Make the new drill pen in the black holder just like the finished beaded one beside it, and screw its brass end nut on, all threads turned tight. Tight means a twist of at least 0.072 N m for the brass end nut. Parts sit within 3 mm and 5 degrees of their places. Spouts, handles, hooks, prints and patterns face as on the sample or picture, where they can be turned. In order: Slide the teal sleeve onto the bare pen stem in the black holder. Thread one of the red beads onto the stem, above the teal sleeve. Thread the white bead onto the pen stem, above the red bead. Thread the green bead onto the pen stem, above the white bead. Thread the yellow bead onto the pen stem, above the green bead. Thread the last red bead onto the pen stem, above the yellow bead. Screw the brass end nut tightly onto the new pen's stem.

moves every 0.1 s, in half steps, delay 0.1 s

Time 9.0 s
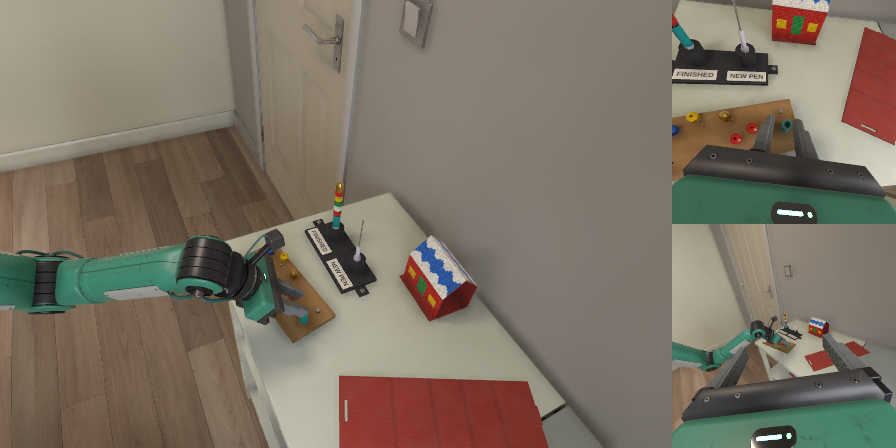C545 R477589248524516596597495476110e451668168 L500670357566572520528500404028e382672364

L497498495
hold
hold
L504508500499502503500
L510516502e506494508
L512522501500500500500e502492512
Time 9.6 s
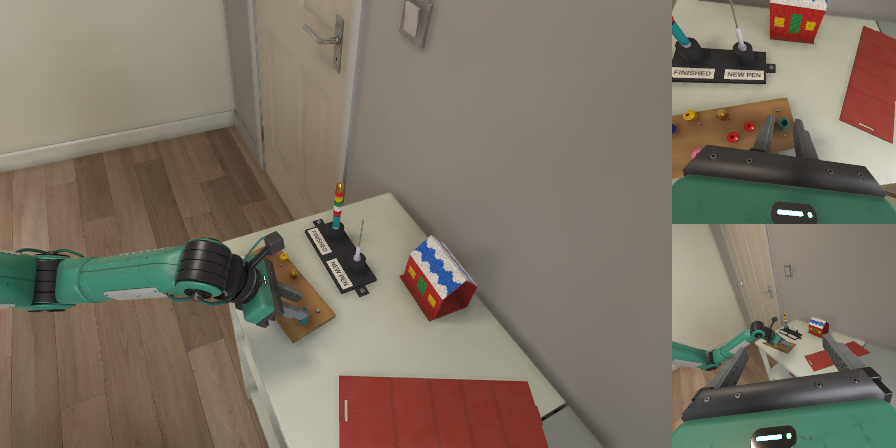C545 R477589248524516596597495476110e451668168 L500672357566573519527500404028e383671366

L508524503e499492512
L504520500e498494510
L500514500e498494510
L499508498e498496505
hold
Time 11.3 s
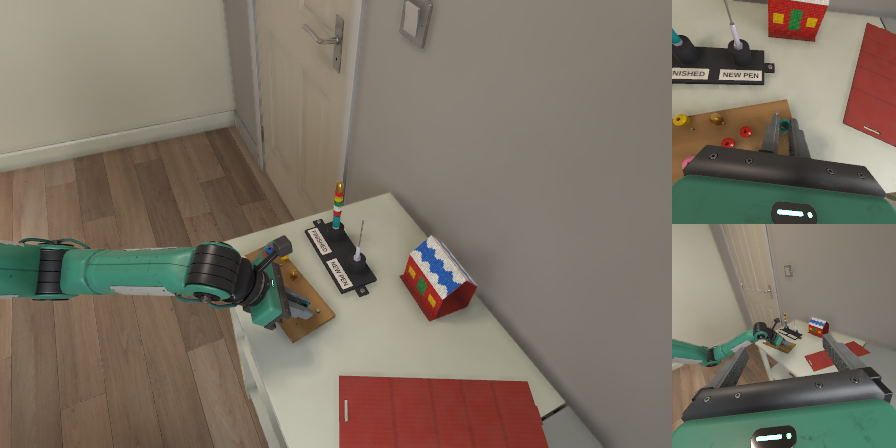C545 R477589248524516596597495476110e451668168 L503672357566573519528500404014e384668370

L526414550500494500500
L533422562500494500500
L536428569500494500500
L537432571499494498500
L537434571501494497500
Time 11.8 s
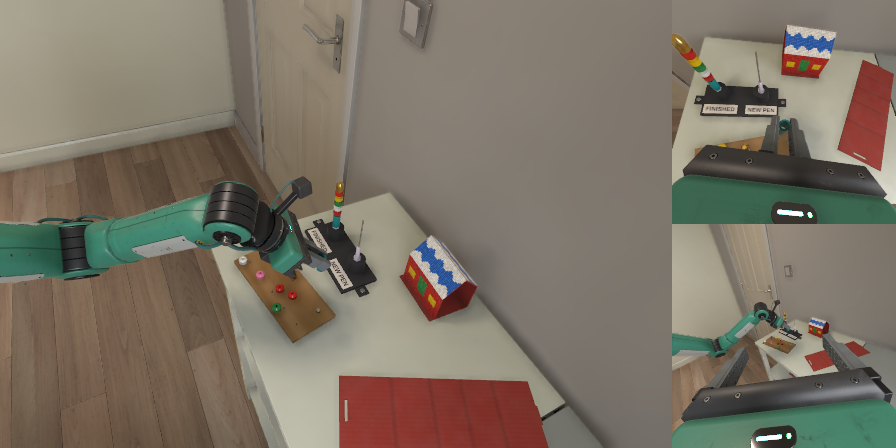C545 R477589248524516596597495476110e451668168 L510651371565573522532500405014e397658376

L533446562502494499500e543466509
L527460551
L518474534500498500500
L509484522
L503492510
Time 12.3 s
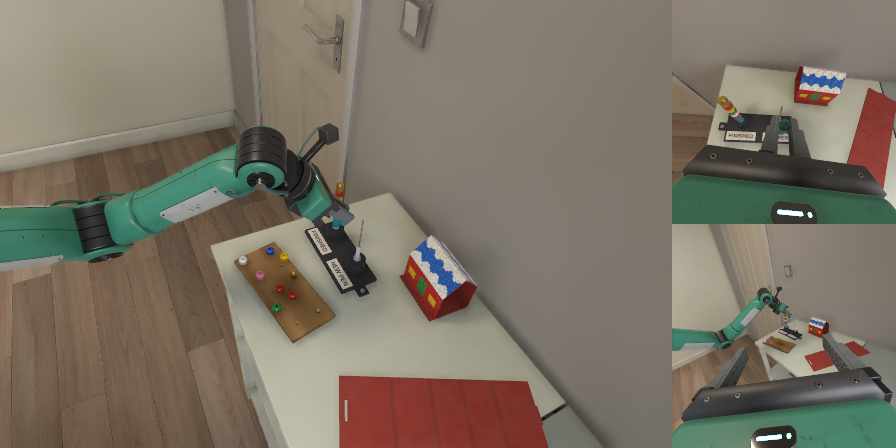C545 R477589248524516596597495476110e451668168 L519639387564573524536500407014e406649379

hold
L499498498
hold
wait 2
L511498503
L524500508
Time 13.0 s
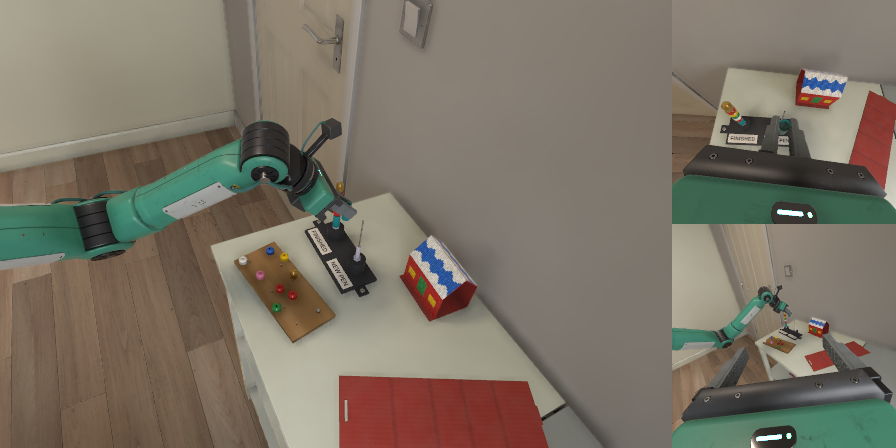C545 R477589248524516596597495476110e451668168 L520638388564573524536500407014e407648380

L534502509e523480501
L535506511e517474511
L523514510e510484506
L512524505
L504528500
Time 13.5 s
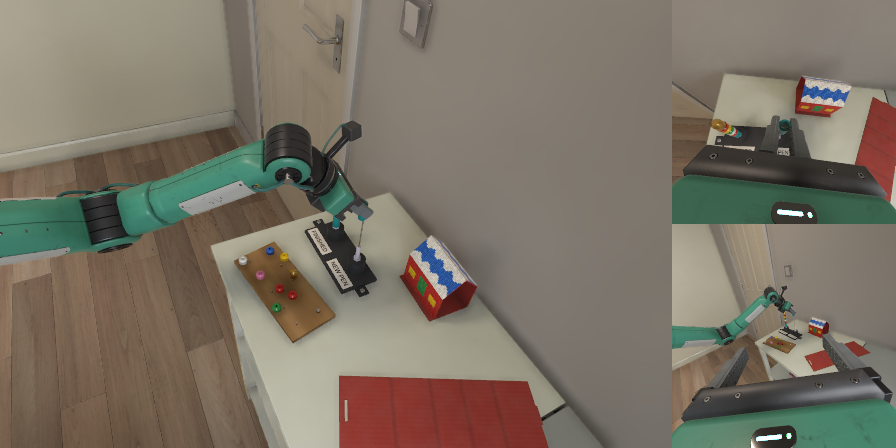C545 R477589248524517596597495476110e451668168 L528641391564573524536500407014e411644381

L499530498500500500500
L497544499
L497558499
L499558498
L499550498500500500500
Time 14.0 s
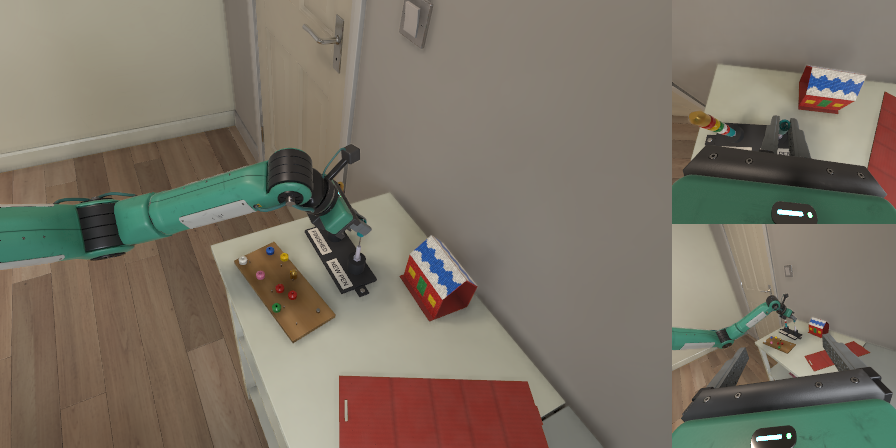C545 R477589248524516596597495476110e450668168 L528654391564573524536500407014e408648379

L499534498
L497522499
L497516499
L497520499499500503500
L499528498
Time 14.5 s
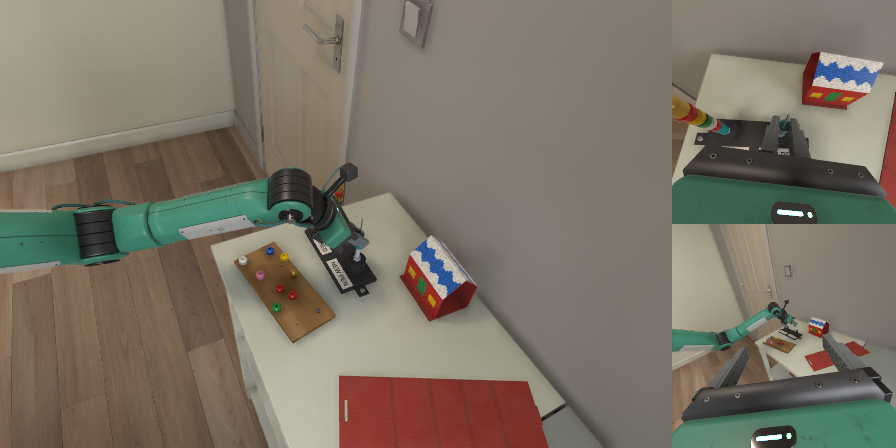C545 R477589248524516596597495476110e450668168 L528662391563573524536500407014e405651378

L499532498
L499522498
L499510498
L497504499
L497502499
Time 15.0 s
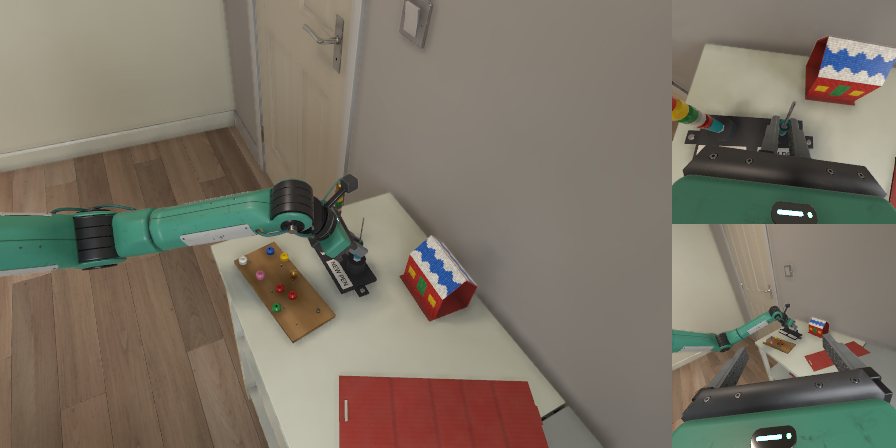C545 R477589248524516596597495476110e450668168 L529669391563574524536500407014e405653377

L497502499
L499504498
hold
hold
hold
L498500501500500500516
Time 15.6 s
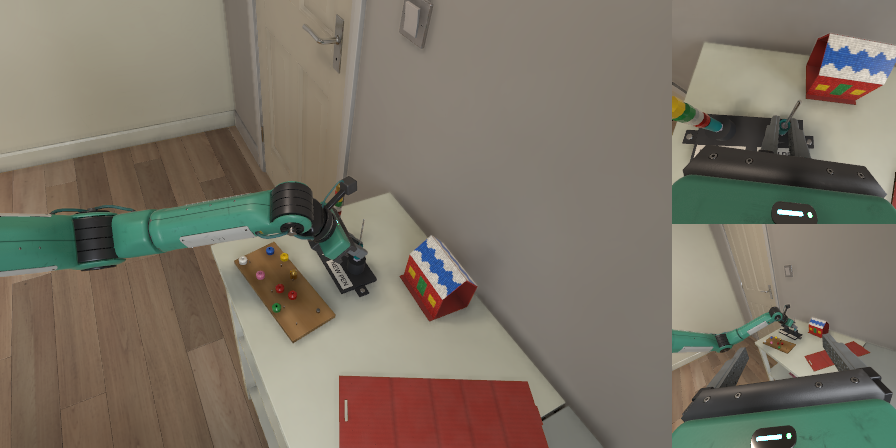C545 R477589248524516596597495476110e450668168 L529670391563574524536500407014e404653377

hold
hold
hold
L496494497
L487494493
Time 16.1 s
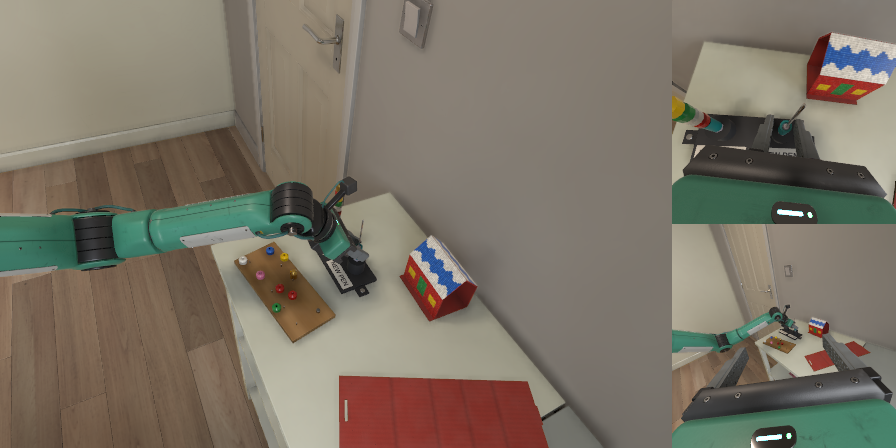C545 R477589248524516596597495476110e450668168 L528670391563574524536500407030e404653377

L476496488
L456496480
L438494472500502500500e448520509
L421500458500506500500e434524508
L417508446502510499500
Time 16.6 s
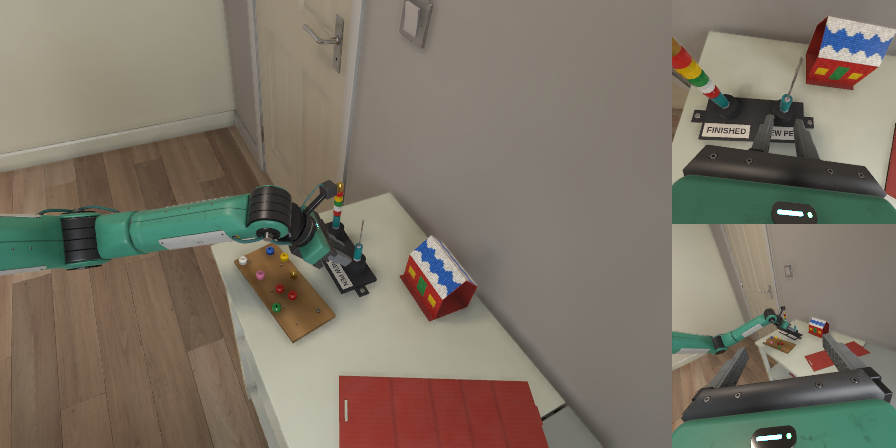C545 R477589248524516596597495477110e451668168 L517669386563574523535500406030e396656379

L417512442502510499500
L423512443500510500500
L434510451500510500500
L445510459500508500500
L462508470500506500500
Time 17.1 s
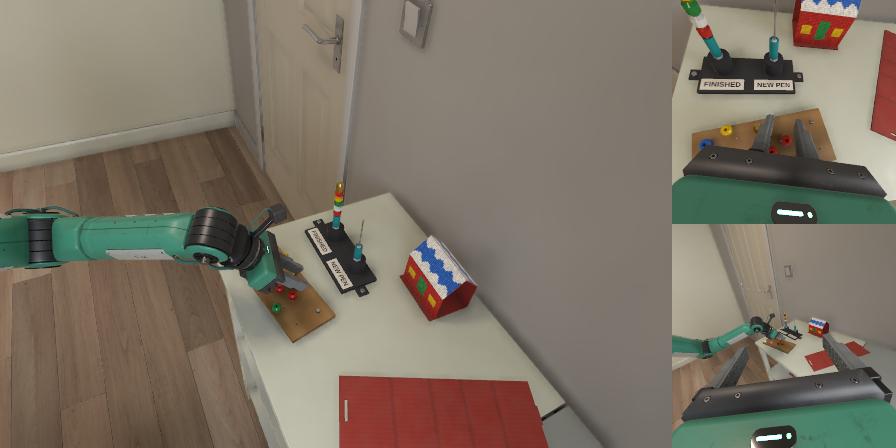C545 R477589248524516596597495476110e451668168 L496672371566573518526500403030e373660381

L478502484
L490500494
L495498496
hold
hold
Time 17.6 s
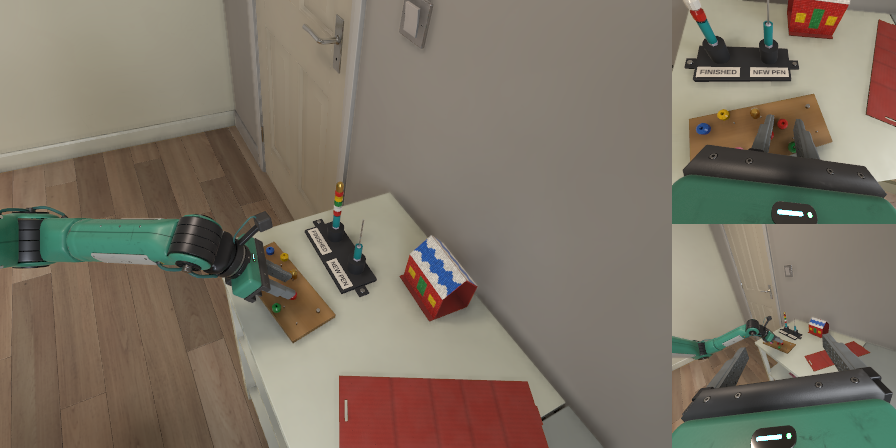C545 R477589248524516596597495476110e451668168 L493673369566573517524500403030e371660381

hold
L504506500
L510516502
L513522502499500498500
L511524503
L504522500
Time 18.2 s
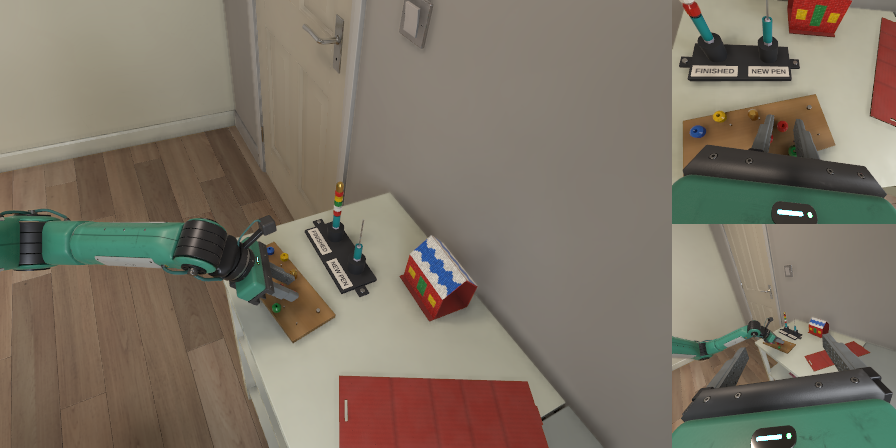C545 R477589248524516596597495476110e451668168 L495677370566573517525500403030e371661380

L502516499
L499508498
hold
hold
L499498498500500500470
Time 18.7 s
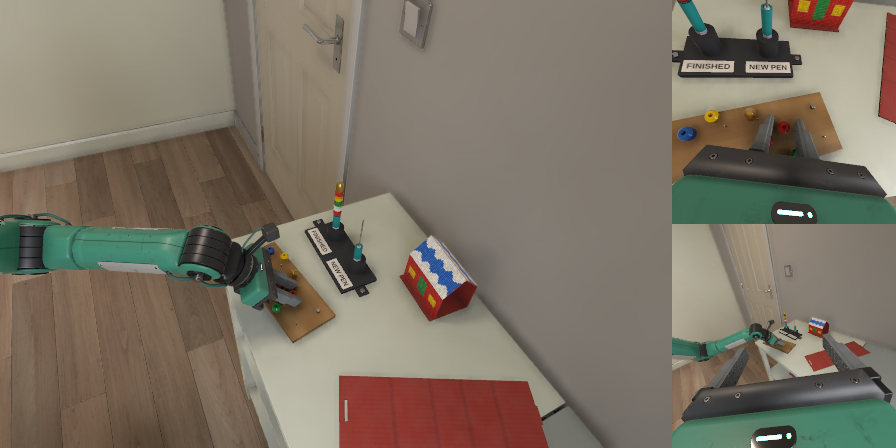C545 R477589248524516596597495476110e451668168 L496680370566573516524500403030e371662379

hold
hold
hold
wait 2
L497486499
L500472500
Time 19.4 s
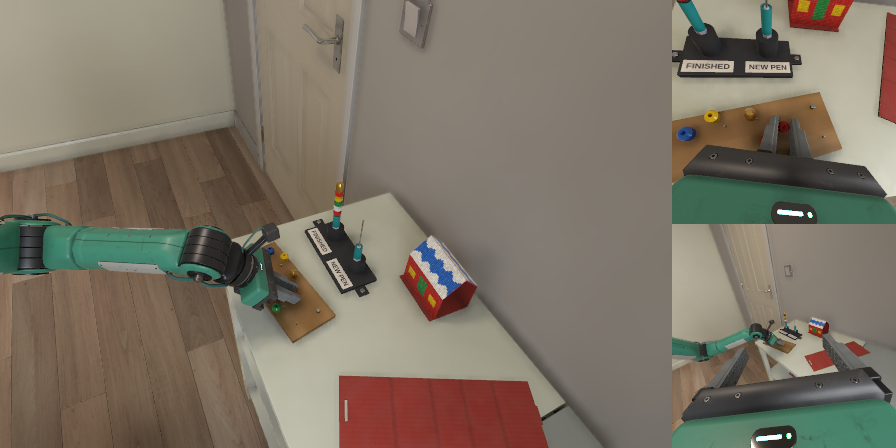C545 R477589248524516596597495476110e451668168 L496680370566573516524499403017e371662379

L503450501
L507430505
L522416516500496500500
L536414526500494500500
L548418536500492500500
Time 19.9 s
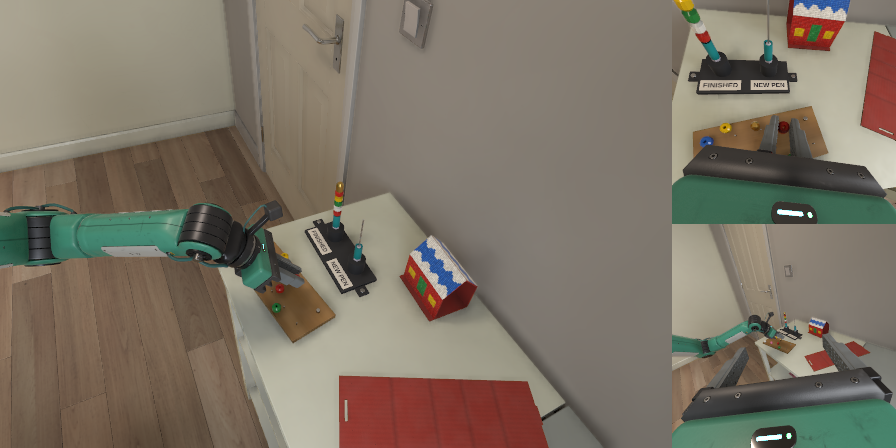C545 R477589248524516596597495476110e451668168 L500664372566573518526499403017e381657383

L553424540500490500500
L555428541502490499500
L555432541502490499500
L549444537
L541460530499496498500
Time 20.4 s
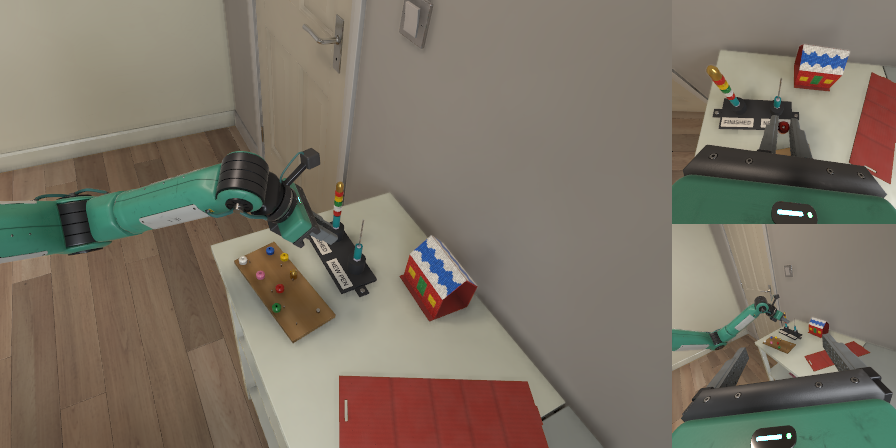C545 R477589248524516596597495476110e451668168 L513646382564573523534500406017e397650384

L527476522
L515486512
L507492505
hold
hold
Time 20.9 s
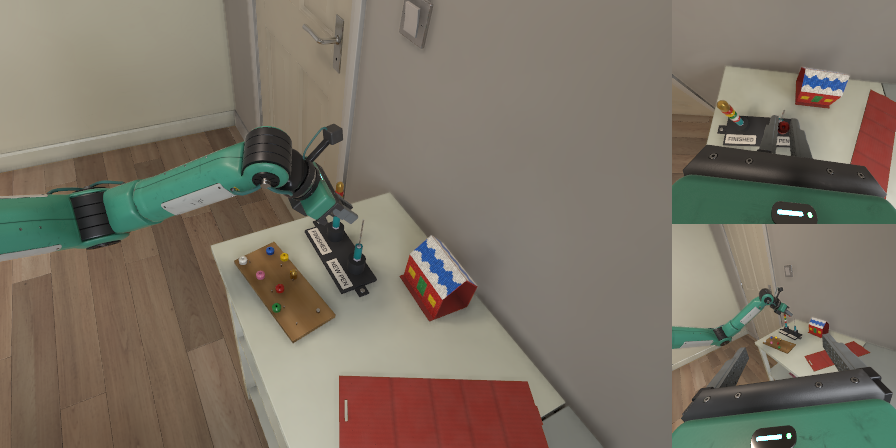C545 R477589248524516596597495476110e451668168 L521641388564573524535499406017e405645383

hold
L509498504
L523500508501500502500
L531502511
L530506509
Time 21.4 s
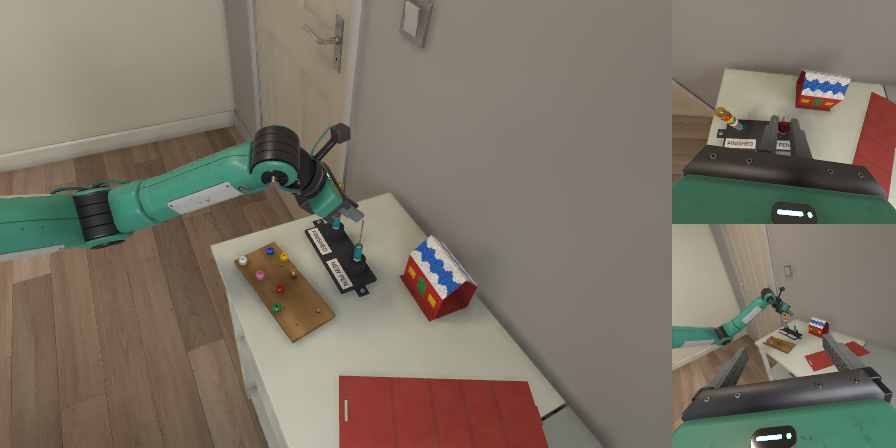C545 R477589248524516596597495476110e451668168 L524641389564573524535500406017e407644383

L522508507
L511510503e513506486
L504510503e508508489
L500512500500498500500
L499520498
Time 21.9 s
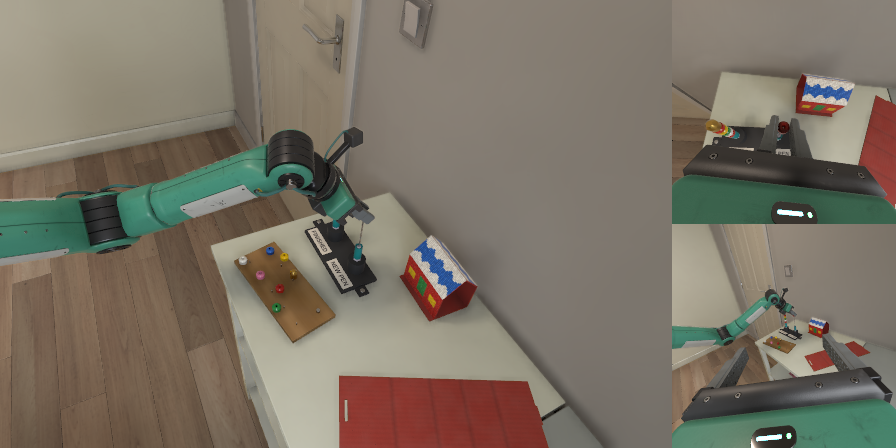C545 R477589248524516596597495476110e451668168 L529644391564573524535500406017e410645381

L499528498
L497546499
L497560499
L499562498
L499552498500500500500
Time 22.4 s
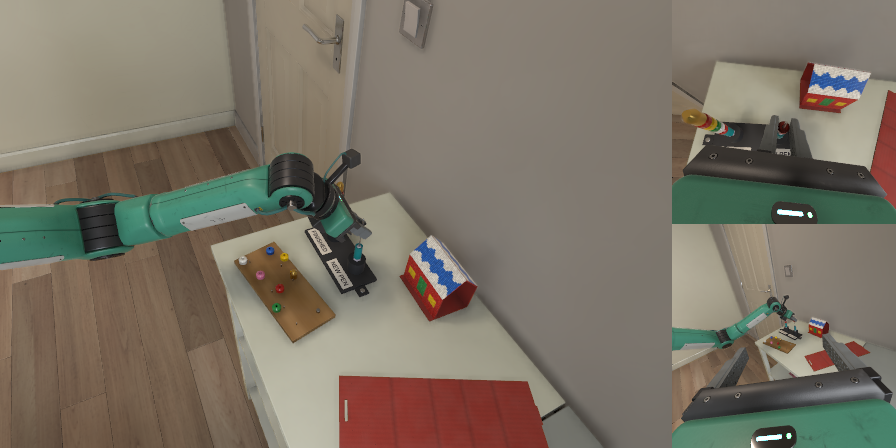C545 R477589248524516596597495476110e451668168 L529656391563574524536500407017e408648379

L497536499
L497520499
L497508499
hold
hold
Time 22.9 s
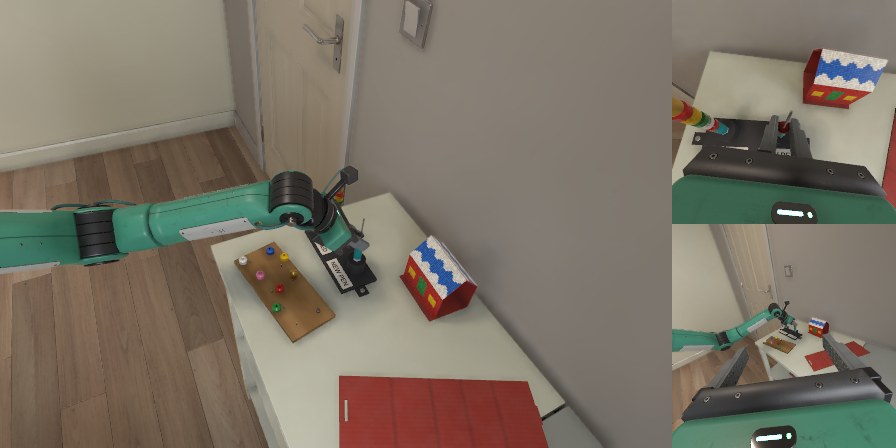C545 R477589248524516596597495476110e451668168 L529664391563573524536500407017e405651378

L499500498499500503500
hold
hold
L498500501
L498500501500500500513
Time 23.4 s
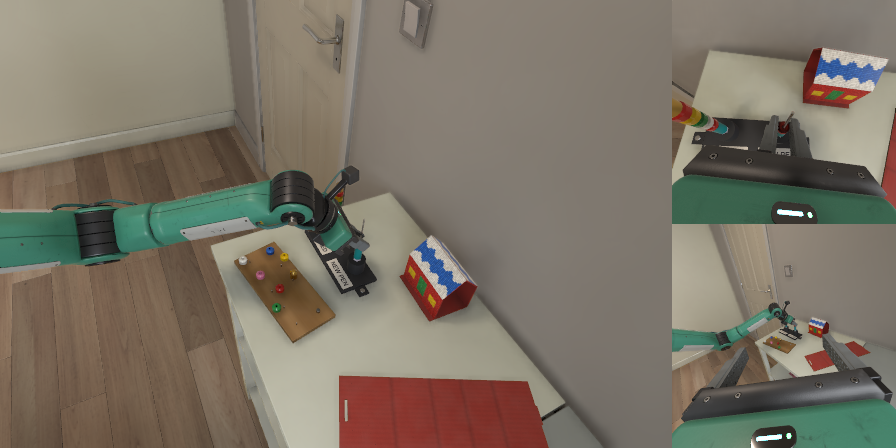C545 R477589248524516596597495476110e451668168 L529664391563574524536500407017e406651378

hold
hold
hold
L496496497
L488496495
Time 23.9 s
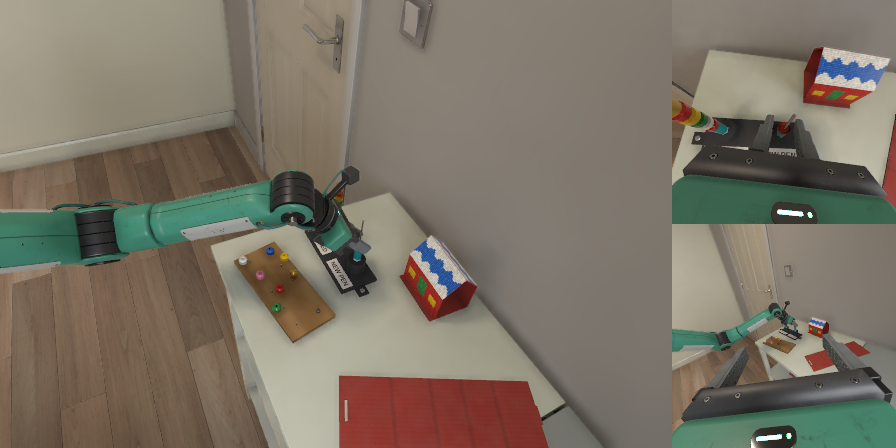C545 R477589248524516596597495476110e451668168 L529664391563574524536500407030e406651378

L475496491
L453494484
L432494479
L415502484500496500500e430520512
L404512494500494500500e419520513
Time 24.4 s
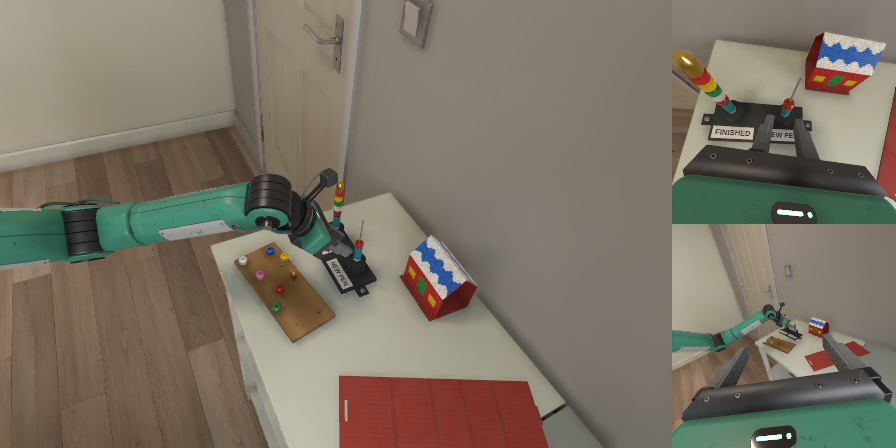C545 R477589248524516596597495477110e451668168 L517663388563574524536500407030e397653381

L398518499500492500500
L397520502499492503500
L398518504499492503500
L400518503500490500500
L400520503500490500500
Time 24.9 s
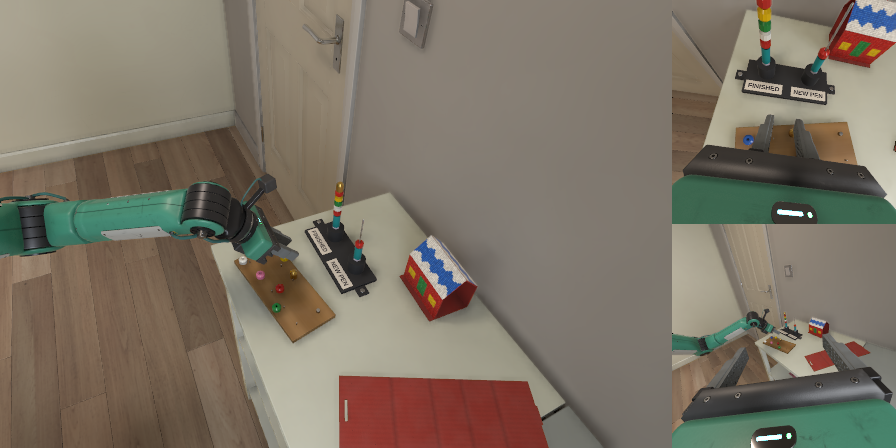C545 R477589248524516596597495477110e451668168 L490668388560574529543500410030e372656385

L404518503499492503500
L418514503499494503500
L433512501501494502500
L455508501
L475504500500496500500
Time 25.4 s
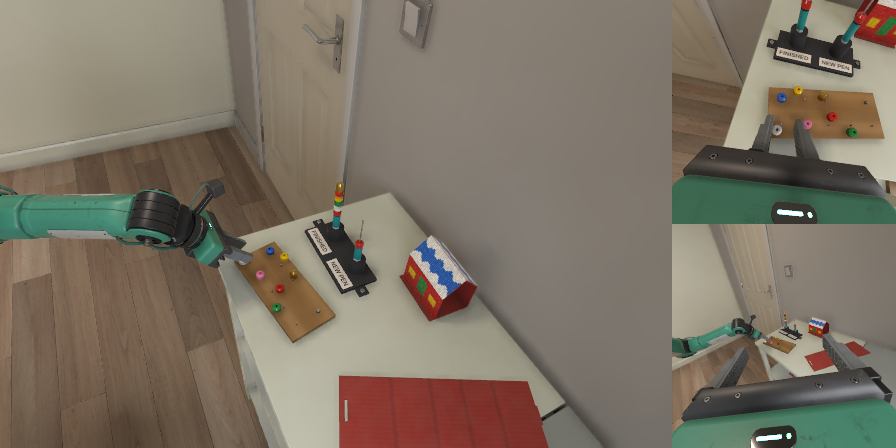C545 R477589248524516596597495476110e451668168 L468673389558575532549500413030e349652387

L488502499
L495500498
hold
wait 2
L504504503
L507514505
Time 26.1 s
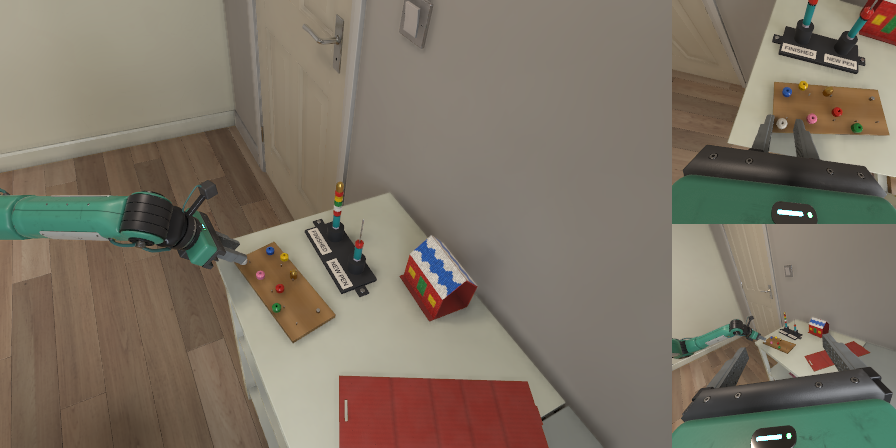C545 R477589248524516596597495476110e451668168 L466673389557575533550500413030e345652386

L510522506
L510524506
L506520503
L500514500
L497506499
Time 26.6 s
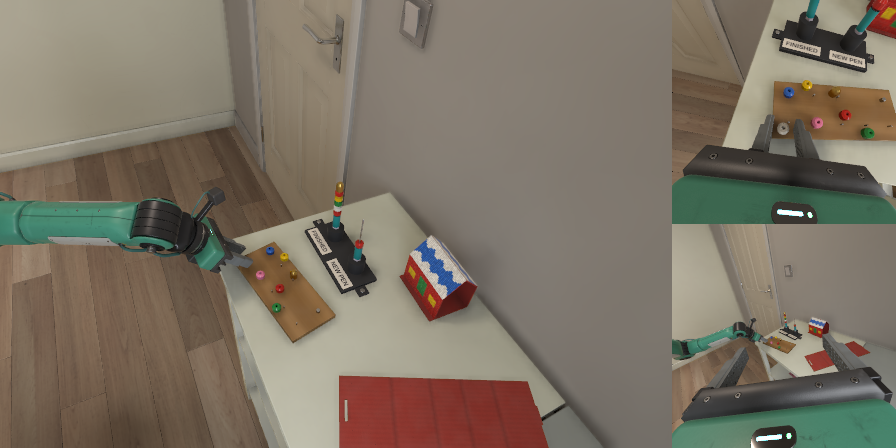C545 R477589248524517596597495476110e451668168 L468679391557575533550500413030e346654385

hold
L499498498
L499498498500500500470
hold
hold
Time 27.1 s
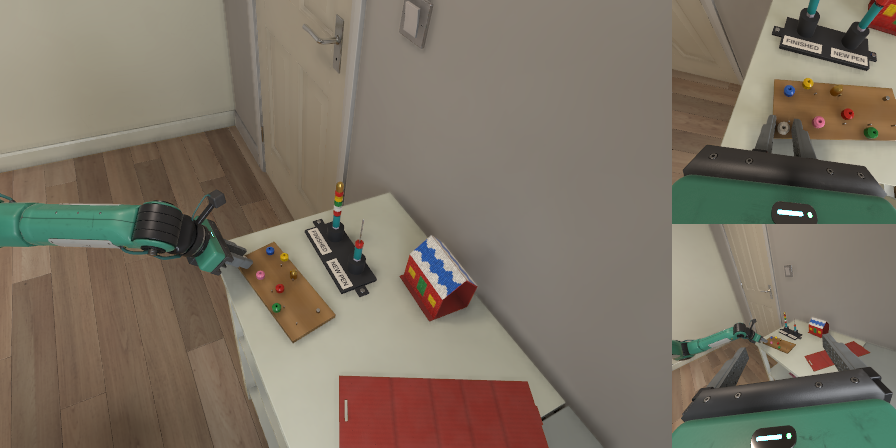C545 R477589248524516596597495476110e451668168 L468680391557575533550500413017e346655384

hold
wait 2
L499486498
L501470497
L508444498
L519424497502502499500
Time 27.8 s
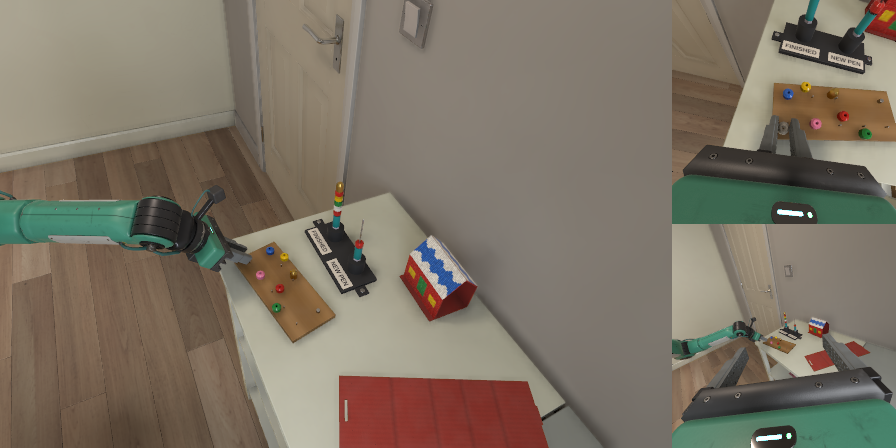C545 R477589248524516596597495476110e451668168 L469676391557575533550500413017e347654385

L546420496500506500500
L571428494500508500500
L587438493500508500500
L593444492500510500500
L596446493499510498500
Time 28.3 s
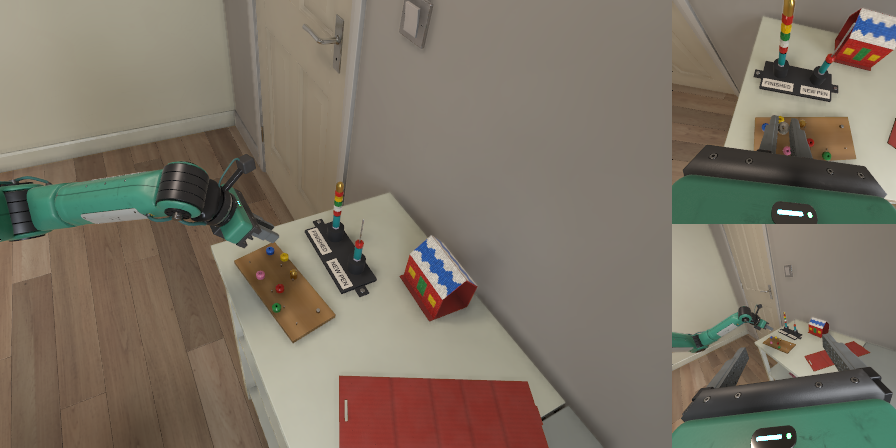C545 R477589248524517596597495476110e451668168 L486658390559575530545500411017e366651390

L596444493501510497500
L593448492501510497500e605490481
L590450491500508500500
L580458494500506500500
L565466495501504497500
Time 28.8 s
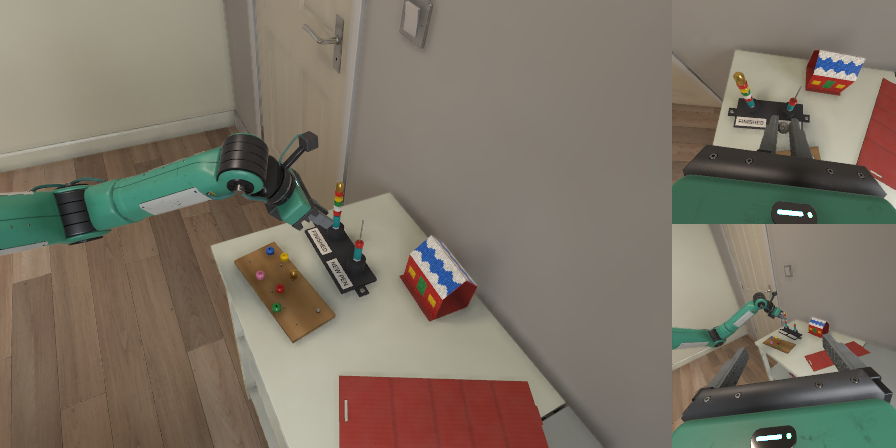C545 R477589248524517596597495476110e451668168 L512644388561575525537500407017e395647387

L543478496
L523486497
L511494499500502500500
L504498498
L499498498500500500500
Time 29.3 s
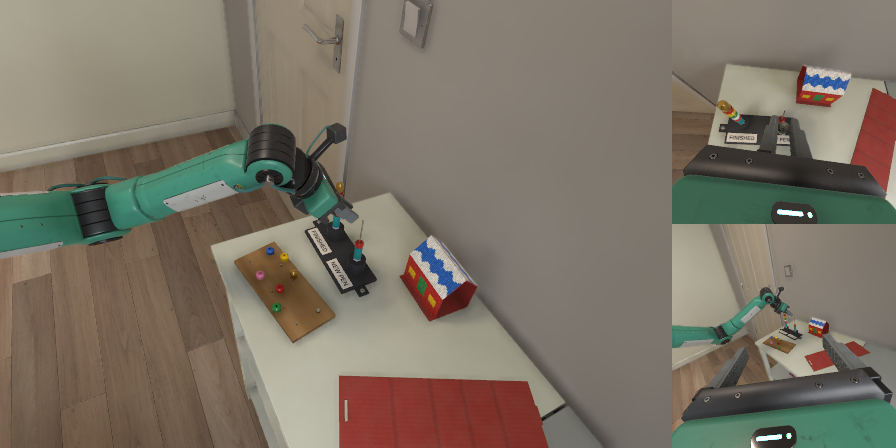C545 R477589248524516596597495476110e451668168 L521641388562575523535500406017e405644384

hold
hold
L509498504
L523498508
L530500509
L528504510
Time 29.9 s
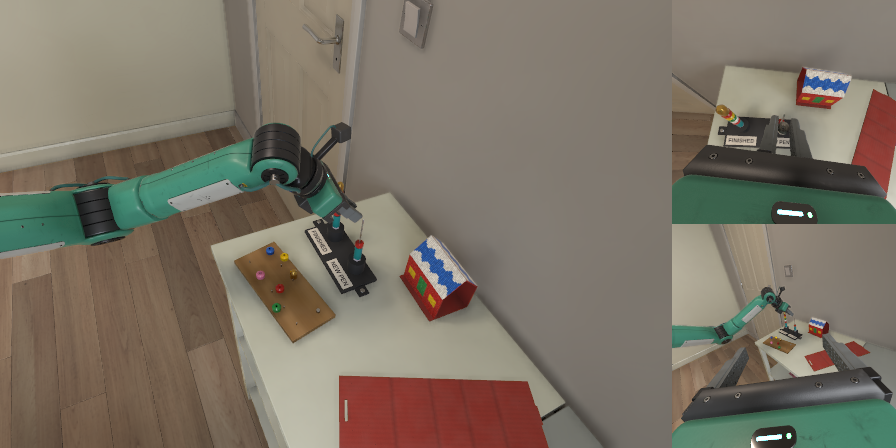C545 R477589248524516596597495476110e451668168 L524641389562575523535500406017e409642383

L520506508500500500500
L511510503
L504512500
L500514500
L499516498
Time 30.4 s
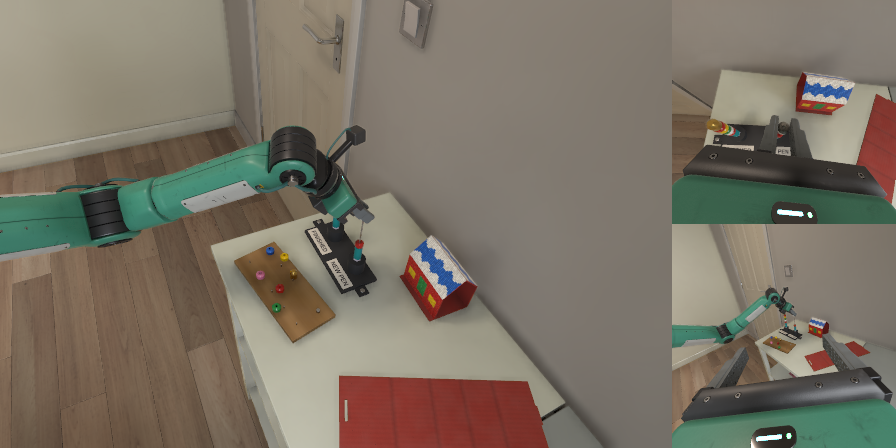C545 R477589248524516596597495476110e451668168 L529644391562575523535500406017e411643382

L497522499
L497536499
L497548499498500501500
L499550498e494522485
L499542498501500502500
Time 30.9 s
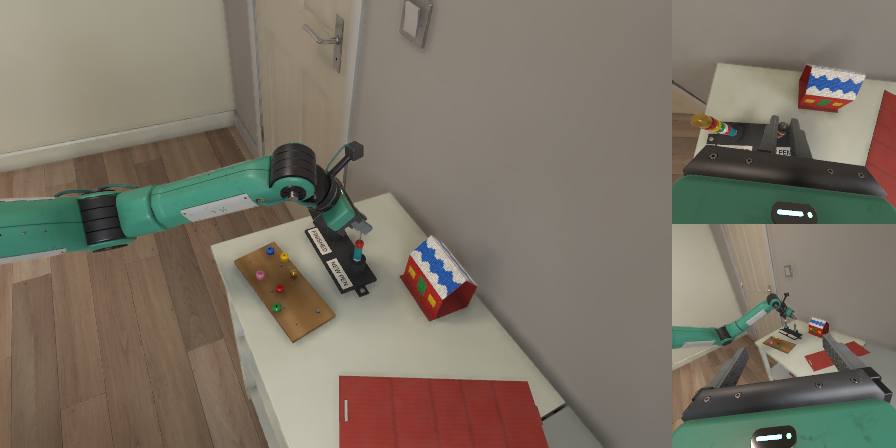C545 R477589248524516596597495476110e451668168 L528653391561576523535500406017e408645381

L499528498
L499516498
L499506498
hold
hold
